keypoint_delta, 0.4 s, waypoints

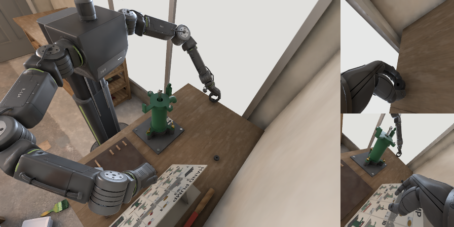R -47 558 174, 0 100 0, 66 0 75, 13, tips 13 21 105, 13 58 105, 5 36 62, -9 34 56, -18 32 50. L 368 812 813, 0 100 0, -99 0 15, 22, tips 13 -22 104, 20 -56 105, 5 -56 105, -8 -34 49, -18 -34 44. Base. Camera 839, 6 77 64, 100 -7 0

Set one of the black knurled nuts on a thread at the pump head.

R500500500502500504496500497t500500500i500500500m500500500r500500500l500500500 L480402489514500503481500496t501487496i499508498m500507498r499498498l500498498 B500500500
